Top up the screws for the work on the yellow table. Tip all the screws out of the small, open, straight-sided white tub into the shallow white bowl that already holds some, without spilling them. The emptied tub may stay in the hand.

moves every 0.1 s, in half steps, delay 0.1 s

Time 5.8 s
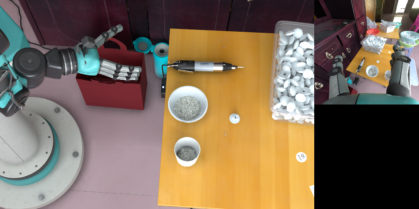C567 R473769395590527533533503406106t500436622i519562623m500562623r481562623

hold
R502508496500500503500t500501500
R505522494500502507500t500507502i500496501m500496501r500496501
R511546487499506516500t500501500i500499500m500499500r500499500
R515572479498510524500t500505502i500497501m500497501r500497501
R518588474497514527500t500512503i500494502m500494502r500494502
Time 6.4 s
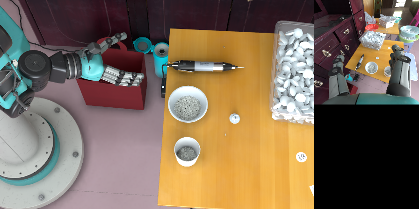C567 R474777393589535530530506405106t500440623i519560624m500560624r481560624

R519596472498516528500t500501500i500499500m500499500r500499500
R519598472498516528500t500506502i500497501m500497501r500497501
R518598470498518524500t500493497i500503498m500503498r500503498
R519600472496520522500
R519600472495520521500
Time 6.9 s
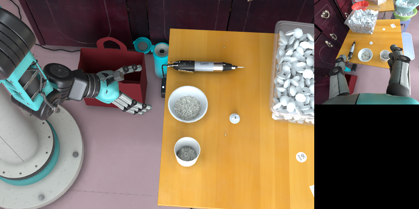C567 R479804385581556517514510401100t500443624i519558624m500558624r481558624

R519600472496520518500
R516600471495520514500i500501500m500501500r500501500
R519600472494520512500
R520598473494520509500
R523598474492522506500
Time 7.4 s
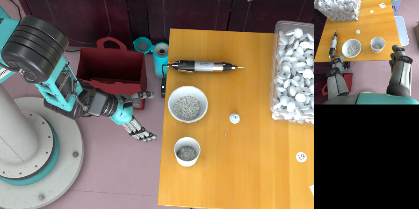C567 R484832377574567501494507400106t500439622i519560623m500560623r481560623

R527600476491522501500
R531594478492518496500
R530586481493516493500
R527568486493514493500
R521544492494508495500
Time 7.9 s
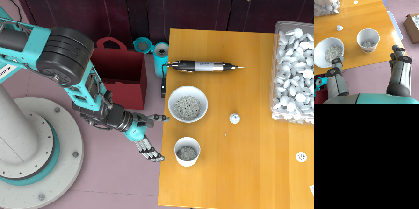C567 R492857370574565484478501403106t500439622i519560623m500560623r481560623

R512522496498504497500
R504510499
hold
R498500501
Rt500501500
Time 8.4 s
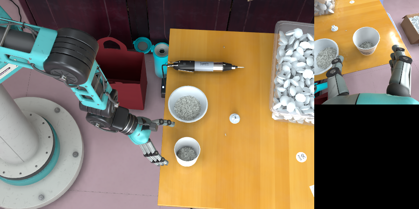C567 R494861369575563481475500403106t500439622i519560623m500560623r481560623

R508506497t500504500i500496500m500496500r500496500
R521514492t500505500i500495500m500495500r500495500
R532524489t500505500
R542532490i500496500m500496500r500496500
R543534488t500503500i500496500m500496500r500496500
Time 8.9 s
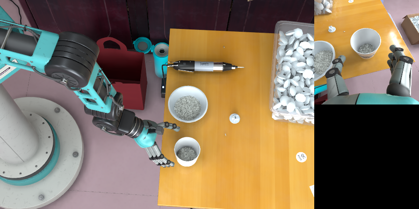C567 R500865367575563481475500403097t500444622i519555623m500555623r481555623

R539530489i500496500m500496500r500496500
R533526491t500503500i500496500m500496500r500496500
R527524493t500503500i500496500m500496500r500496500
R519518496t500503500i500496500m500496500r500496500
R513510498t500503500i500496500m500496500r500496500
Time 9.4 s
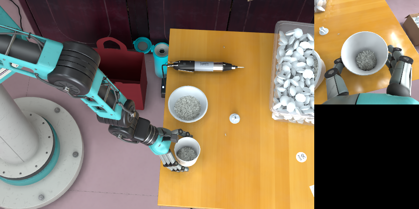C567 R509873365575563481475500403087t500448622i519549623m500549623r481549623

Rt500503500i500496500m500496500r500496500
R502502499t500503500i500496500m500496500r500496500
Rt500503500i500496500m500496500r500496500
Rt500504500i500495500m500495500r500495500
Ri500495500m500495500r500495500
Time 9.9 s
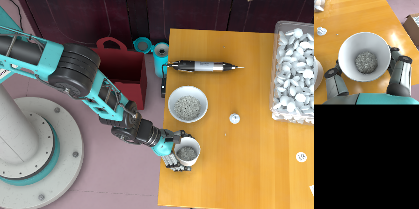C567 R510874364575563481475500403077t500452622i519544623m500544623r481544623

Rt500504500i500495500m500495500r500495500
Rt500504500i500495500m500495500r500495500
Rt500504500i500495500m500495500r500495500
Rt500504500i500495500m500495500r500495500
Rt500505500i500495500m500495500r500495500
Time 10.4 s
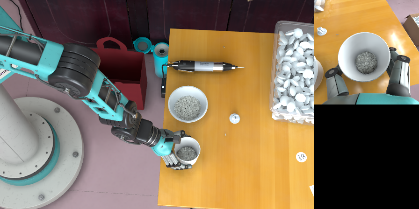C567 R510874364575563481475500403066t500456622i519536623m500537623r481536623

Rt500500499i500495500m500501500r500495500
R500494500i500495500m500501500r500500499
R501486502t500505500i500499500m500498500r500499500
R501472502495496504500t500514500i500497500m500494500r500496500
R498460504490490507500t500520499i500493499m500491499r500491499
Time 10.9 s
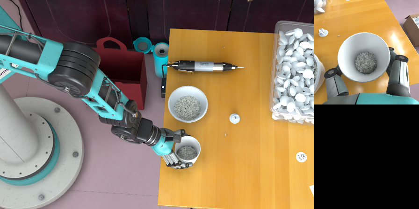C567 R510872365575563481475500403065t500457621i519533623m500537623r481535623

R500454507485484511500t500520498i500491498m500490499r500490499
R500456510482480516500t500519498i500489498m500488499r500488499
R499460513480478517500
R499466513480476517500
R501470514480476517500
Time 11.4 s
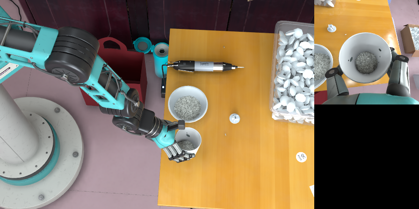C567 R510860367570570483494482402062t500460622i519533623m500536623r481535623

R499474516482476516500
R498478518483474515500
R498480521483474515500
R499484523483474515500
R501486522483472515500
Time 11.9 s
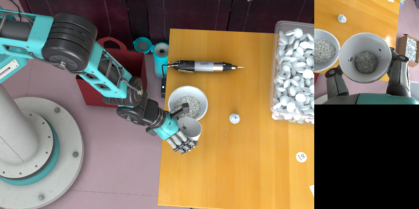C567 R510854372563577486521467408062t500460622i519533623m500536623r481535623

R498490521483472515500
R499492523484472512500
R499496523485472513500
R499498523485472513500
R499502523485472513500
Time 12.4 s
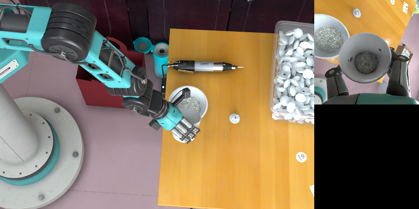C567 R509852379555583490549459423062t500460622i519533623m500536623r481535623

R499504523487474512500
R498504518490478510500
R498504511492484506500
R499502506
R500500503498498501500
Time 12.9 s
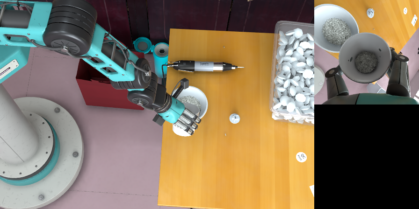C567 R509853383550586492566456439062t500460622i519533623m500536623r481535623

hold
hold
hold
hold
R506500501498494501500
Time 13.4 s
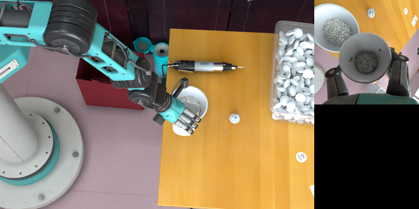C567 R509853383549587492566456439062t500460622i519533623m500536623r481535623

R512500499493486500500
R519500499486474501500
R527502503478462501500
R529504506476458500500
R530502508473456497500
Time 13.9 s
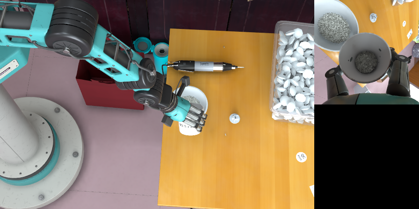C567 R514854384550586493578451462062t500460622i519533623m500536623r481535623

R528504512474456494500
R525506514474456492500
R522504516472458488500
R520504518472460485500
R515506521471462484500
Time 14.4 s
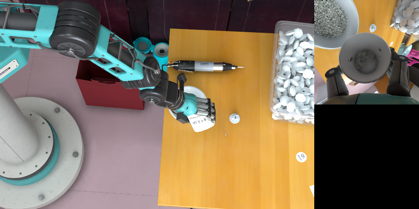C567 R521855387558581493582442505062t500460622i519533623m500536623r481535623

R511506522470464479500
R506506523471466477500
R502504520471470474500
R500502520473476473500
R497502517477480475500
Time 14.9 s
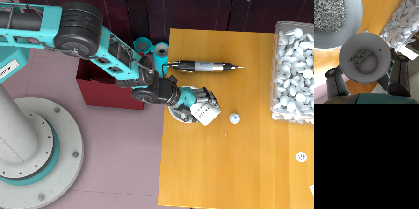C567 R524856393576564494558436550062t500460622i519533623m500536623r481535623

R495500514481484477500
R494498512483488480500
R495498511484490482500
R496498508487492482500
R493498507488492484500
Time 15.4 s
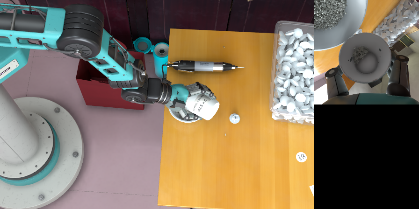C567 R523855396588547495538437568062t500460622i519533623m500536623r481535623

R495494506488494484500
R495494506490496483500
R493494507491494484500
R492494506489494485500
R494492505488496484500
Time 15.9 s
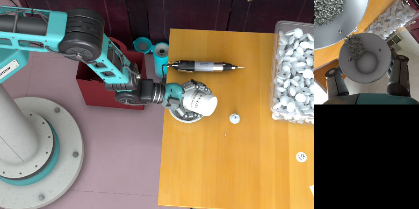C567 R521853398594533496524440576062t500460622i519533623m500536623r481535623

R495494506491496484500
R494492505492498486500
R495494504493498487500
R496498505495498494500
R497498500498500497500
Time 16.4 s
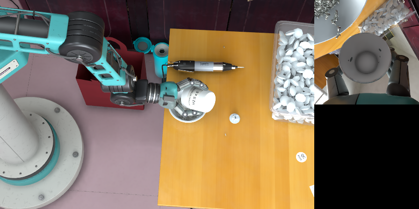C567 R520851400598521496515443581062t500460622i519533623m500536623r481535623

R500498500
hold
hold
hold
hold
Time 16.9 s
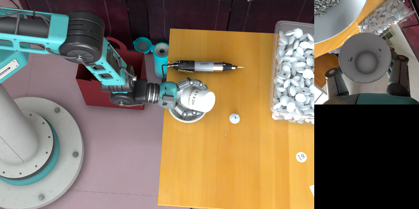C567 R520851400598520496515444581062t500460622i519533623m500536623r481535623

R500498500507502503500
R500494500518504504500
R498488501533508508500
R497484500547512513500
R500480500554516517500
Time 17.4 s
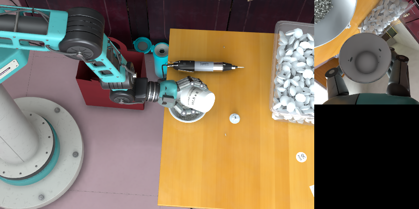C567 R519849400597525496521431569062t500460622i519533623m500536623r481535623

R498480497560518518500
R494482499560522518500
R493484497560524518500
R493484497558526519500
R492486496558530519500
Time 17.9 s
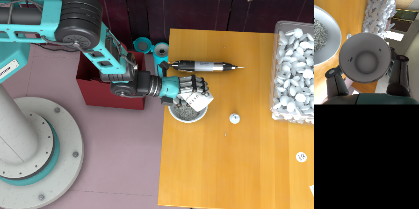C567 R518845399591542496542411516062t500460622i519533623m500536623r481535623

R490488497557532518500
R489488495554534517500
R489488495553536519500
R488492497553536519500
R485494496554538513500
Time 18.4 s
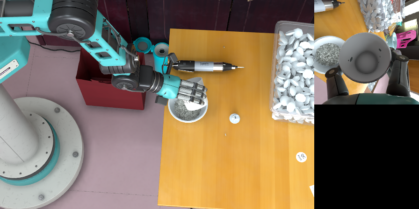C567 R515842398581559496551426456062t500460622i519533623m500536623r481535623

R484494495552542507500
R481498494551544503500
R480498492552542500500
R479500491550542498500
R477502492550544498500
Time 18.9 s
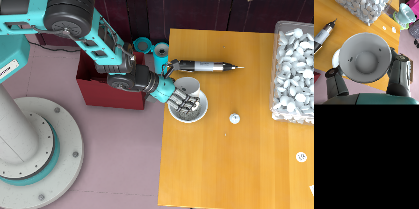C567 R510841397577564496526462411062t500460622i519533623m500536623r481535623

R478502494548542498500
R480502492542536497500
R485504496530526498500
R489504498519516499500
R494502499509508499500
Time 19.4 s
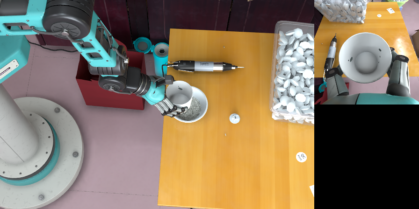C567 R505842395577563494495497400062t500460622i519533623m500536623r481535623

hold
hold
hold
hold
hold
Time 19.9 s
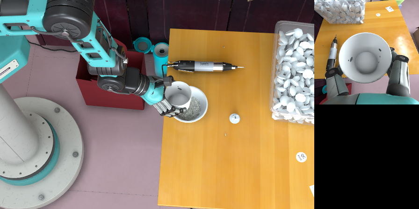C567 R504842395577563494493500400062t500460622i519533623m500536623r481535623

hold
hold
hold
hold
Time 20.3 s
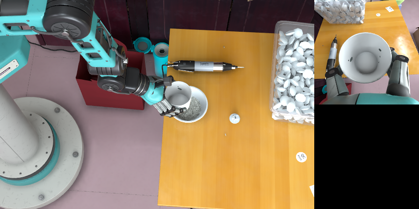C567 R504842395577563494493500400062t500460622i519533623m500536623r481535623

hold
hold
hold
hold
hold
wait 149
done
